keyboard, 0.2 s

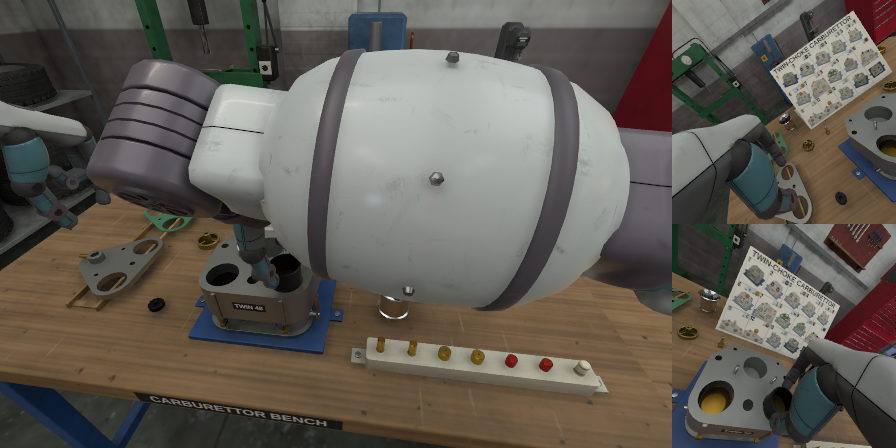R -77 301 326, 2 100 2, 44 -3 90, 24, tips 22 27 153, 22 88 154, 9 56 78. L -370 239 384, 0 100 1, -19 1 -98, 23, tips 21 -28 153, 23 -88 154, 9 -54 93. Camera 1284, -1 59 81, 100 1 0

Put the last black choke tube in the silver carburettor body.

R> f3 x15 L> x1
